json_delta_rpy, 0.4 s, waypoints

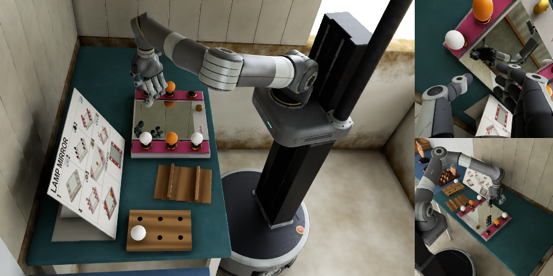R 528 -247 983, 0 0 -100, -52 85 0, 49, tips 0 -37 176, 30 35 178, 0 36 178, -30 35 178. Base. Camera 745 837 1923, -29 -62 -73, -94 31 11

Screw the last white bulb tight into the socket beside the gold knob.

{"arm": {"position": {"x": 22.2, "y": 86.1, "z": 1.2}, "rotation": {"roll": 0.0, "pitch": 0.2, "yaw": 38.1}, "thumb": {"thumb_x": 0.0, "thumb_y": -0.7, "thumb_z": 0.0}, "index": {"index_x": 0.0, "index_y": -0.1, "index_z": 0.0}, "middle": {"middle_x": 0.0, "middle_y": -0.4, "middle_z": -0.1}, "ring": {"ring_x": 0.0, "ring_y": -0.1, "ring_z": 0.0}}}
